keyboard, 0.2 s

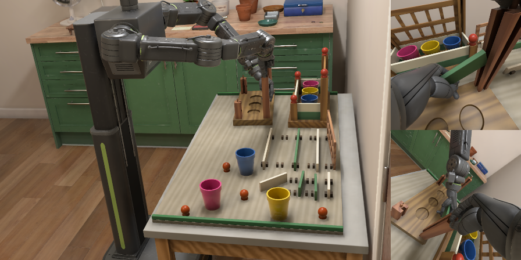R 214 673 1899, 3 100 4, 16 -5 99, 1, tips 11 33 103, 18 42 102, 4 52 103, -9 36 47, -19 35 43. L 221 807 1980, -22 85 -47, -97 -18 14, 0, tips 16 -54 96, 17 -67 108, 4 -33 101, -10 -56 102, -23 -57 92. Base. Camera 910, -4 43 90, 99 10 0

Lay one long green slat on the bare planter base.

R> x1 L> thumb -2 10 7 index 0 -6 -1 middle 0 -4 2
